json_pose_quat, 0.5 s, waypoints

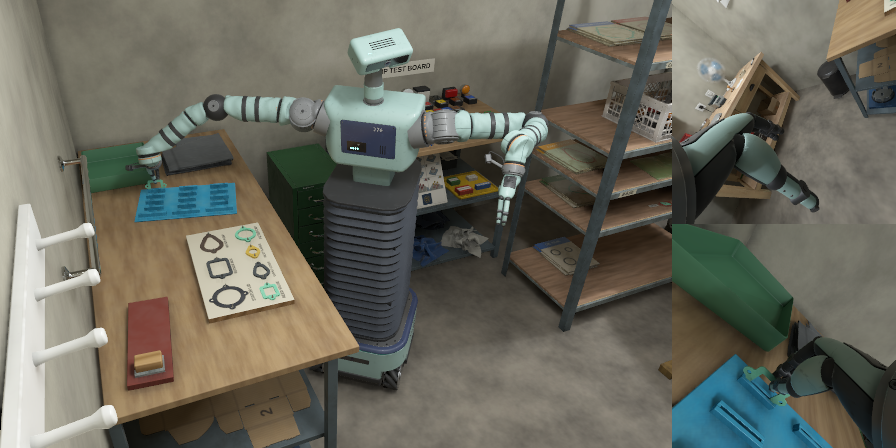R 179 -804 58, -11 -5 -99, -89 -44 12, 0, tips 13 33 106, 18 44 106, 4 45 106. L 322 458 224, 0 0 -100, -100 0 0, 81, tips 13 10 103, 18 -89 104, 3 -89 105. Base. Camera 1857 388 1126, -81 -23 -54, -28 96 1
{"right": {"position": [0.179, -0.804, 0.058], "rotation": [0.050, 0.848, -0.526, -0.031], "gripper": 0.000, "thumb": [0.013, 0.033, 0.106], "index": [0.018, 0.044, 0.106], "middle": [0.004, 0.045, 0.106]}, "left": {"position": [0.322, 0.458, 0.224], "rotation": [0.000, 0.707, -0.708, -0.001], "gripper": 0.081, "thumb": [0.013, 0.010, 0.103], "index": [0.018, -0.089, 0.104], "middle": [0.003, -0.089, 0.105]}, "base": [0.000, 0.000, 0.000]}

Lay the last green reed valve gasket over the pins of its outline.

{"right": {"position": [0.179, -0.805, 0.077], "thumb": [0.014, 0.048, 0.099], "index": [0.017, 0.035, 0.102], "middle": [0.004, 0.043, 0.104]}, "left": {"rotation": [0.001, 0.707, -0.708, -0.001]}}
